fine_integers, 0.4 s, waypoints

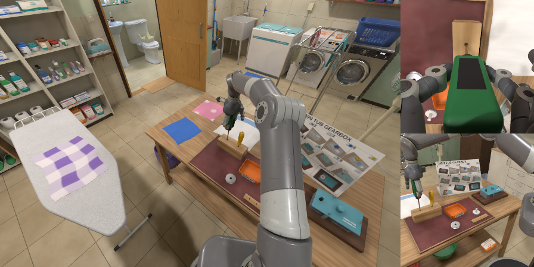R 764 109 1020, 2 -2 -100, 85 -53 3, 35, tips 0 -29 175, 30 94 176, 0 29 178, -30 94 176. Base. Camera 20 169 1681, 69 11 -72, 16 -99 0
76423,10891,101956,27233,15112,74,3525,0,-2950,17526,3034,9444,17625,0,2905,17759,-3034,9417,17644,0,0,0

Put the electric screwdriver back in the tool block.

76423,10891,98956,27221,15165,-30,1984,0,-596,16676,3034,9505,17628,0,-494,16361,-3034,9422,17639,17,-1,-11
